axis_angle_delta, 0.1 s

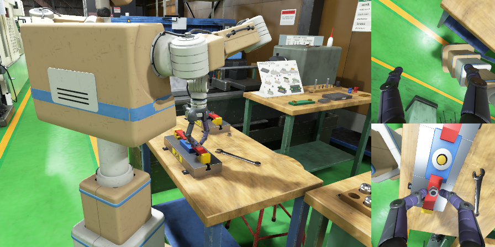R 269 -183 97, 0 0 -100, 92 -39 0, 23, tips 0 -20 146, 0 20 147. L 325 400 220, 0 0 -100, 0 -100 0, 126, tips 0 75 146, 0 -74 147. Base. Camera -553 -601 520, 81 47 -35, 50 -86 1

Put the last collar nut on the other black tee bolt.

right position: 0.0 0.0 -0.1; rotation: -0.01 0.06 -1.00 0.4; gripper: 1.4; thumb: 0.0 0.5 0.0; index: 0.0 -0.5 0.0
left position: 0.0 0.0 0.0
base: 0.0 0.0 0.0
